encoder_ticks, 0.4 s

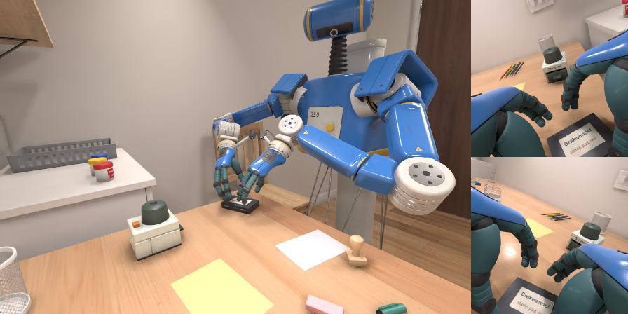R joints 55 49 -61 112 -123 45 -123, 528 28 800, -15 43 -89, 89 45 7, 83, tips 15 -2 125, 21 96 126, 4 96 125. L joints 37 39 -47 130 14 -100 99, 509 74 800, 22 -29 -93, -89 -46 -6, 77, tips 15 -1 124, 21 -93 125, 4 -93 125. Torso joints 473. Camera 845 603 1052, -47 -85 -22, -87 49 -5
2679,2604,1352,3319,648,2562,646,83,15,-2,125,21,96,126,4,96,125,2467,2493,1515,3532,2210,908,3175,77,15,-1,124,21,-93,125,4,-93,125,473

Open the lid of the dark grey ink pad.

2656,2578,1331,3289,623,2537,634,83,15,-2,125,21,96,125,4,96,125,2447,2492,1479,3501,2173,955,3190,77,15,-1,124,21,-93,126,4,-93,125,474
